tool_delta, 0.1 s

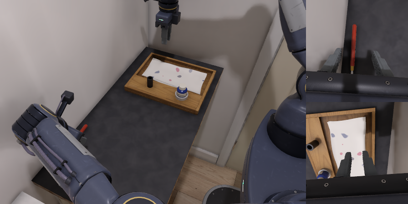R 57 515 826, 0 100 0, 42 0 91, 22. L -233 598 427, 3 87 50, 90 19 -40, 62. Base. Camera 667, 1 73 69, 100 -1 0

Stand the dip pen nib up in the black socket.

R500500500 L487504524501500498496 B500500500
